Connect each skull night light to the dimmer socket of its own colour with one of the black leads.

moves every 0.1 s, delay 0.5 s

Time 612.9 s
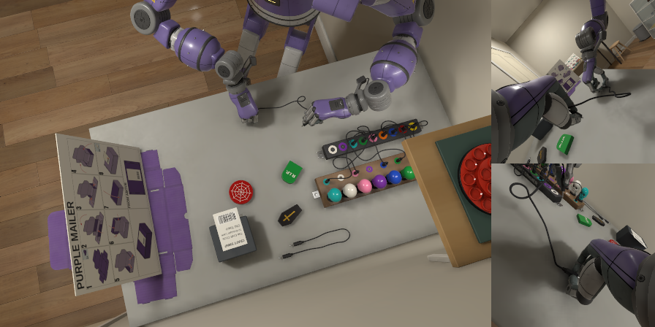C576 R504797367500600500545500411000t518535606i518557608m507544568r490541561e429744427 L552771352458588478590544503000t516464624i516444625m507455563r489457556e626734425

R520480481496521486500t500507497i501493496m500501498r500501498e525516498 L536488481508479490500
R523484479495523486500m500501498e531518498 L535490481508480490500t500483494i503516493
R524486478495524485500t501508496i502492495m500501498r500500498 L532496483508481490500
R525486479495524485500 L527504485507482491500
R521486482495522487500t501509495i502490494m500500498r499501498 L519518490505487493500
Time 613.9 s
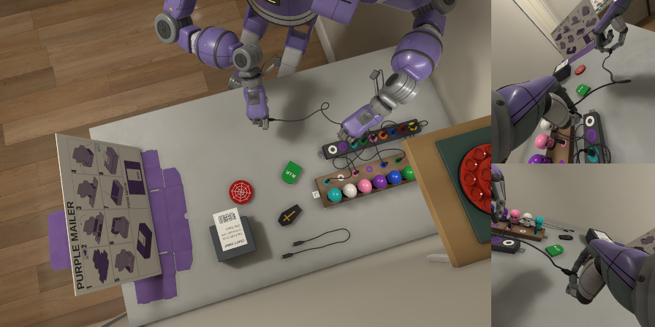C576 R522774351530593479486483402000t518536606i519556608m507545565r490542558e452757426 L581767337497599486579511561000t514464624i516444625m507455563r489457556e635721423

R500501500500500500500
hold
hold
hold
hold
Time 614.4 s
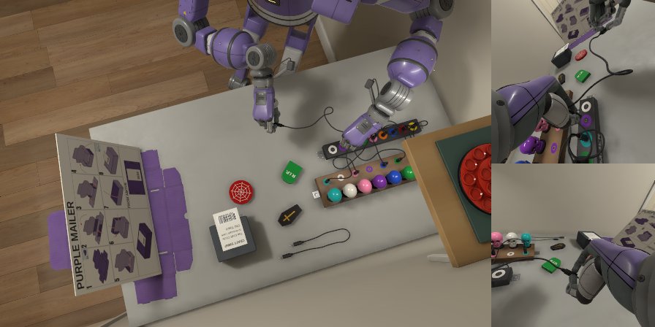C576 R526770347535589471470482407000t518536606i519556608m507545564r489543556e458759426 L583777336501599489575507565000t514464624i516444625m507455563r489457556e634723422

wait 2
L500503501498500499500
L499505502496500498500
L499507502497500498500
L500508501
L501508500
L500507500
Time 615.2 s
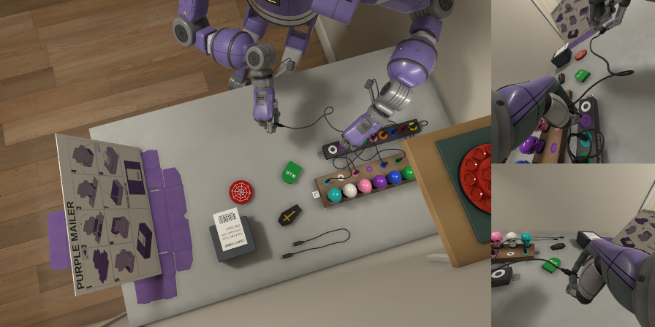C576 R526770347535589471469482407000t518536606i519556608m507545564r489543556e458759426 L583778336501599487576507565000t515464624i516444625m507455563r489457556e633723423

L500505500
hold
L500502500500500500500
hold
hold
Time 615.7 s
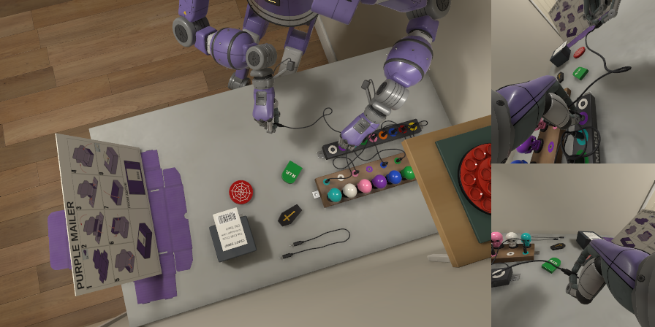C576 R526770347535589471470481407000t518536606i519556608m507545564r489543556e458759426 L583781337503599485576508565000t515464624i516444625m507455563r489457556e632725424

hold
hold
hold
L500503500
L500504500t504474490i505525488m500500501r501500501
L500505500t506466483i507533481
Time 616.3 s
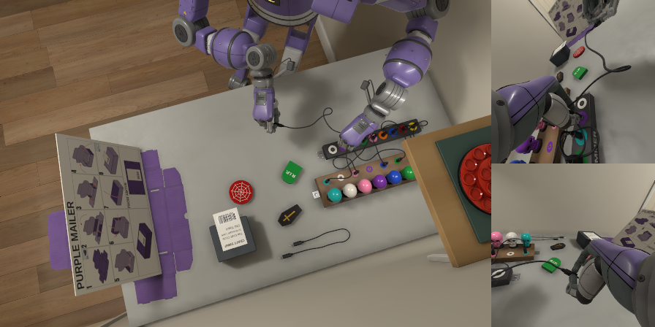C576 R526770347535589471469482407000t518536606i519556608m507545564r489543556e458759426 L583782337503599484576508565000t515464624i516444625m507455563r489457556e632725424

L500507501t506465482i507533480
L500509501
L500510501i507534480m500500499r500500499
L501511501
L501512501
Lt508466482i507533480
hold
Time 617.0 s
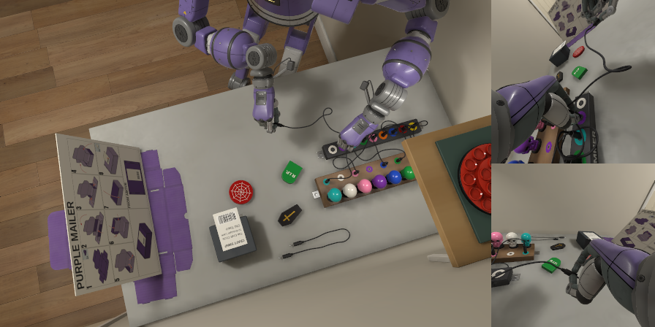C576 R526770348535589471470481407000t518536606i519556608m507545564r489543556e458759426 L583783337503599484576508565000t514462623i516444625m507455563r490457557e632725424

hold
hold
hold
hold
hold
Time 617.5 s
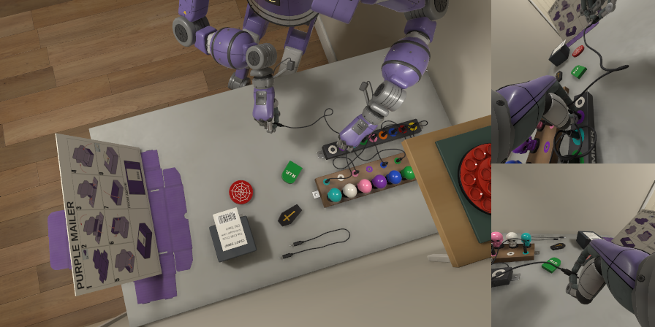C576 R526770348535589471469481407000t518536606i519556608m507545564r489543556e458759427 L583784337503599484576509565000t510462623i516445625m507455563r490457556e632726424

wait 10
L501507501i507533481
L500502501t509470486i506529485m500500501r500500501
L500498500500500500500t506486495i502513494m500502504r500502505
L500498500t505505500i499495499m500503507r500500507
Lt505510501i499490500m499501510r500502508
Lt505511501i499489501m499499509r500501506
